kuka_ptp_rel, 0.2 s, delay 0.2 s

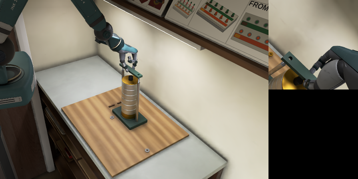R joints -7 24 125 -9 -11, 568 72 308, 9 -11 -99, 96 28 5, 8, tips 16 31 124, 16 65 125, 6 45 63. Torso joints 876. Base. Camera 242 -935 928, 27 77 -57, 95 -31 3

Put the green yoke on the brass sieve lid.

PTP_REL {A1 0.02, A2 1.03, A3 -0.16, A4 -0.69, A5 -0.19}
GRIP(0.0)
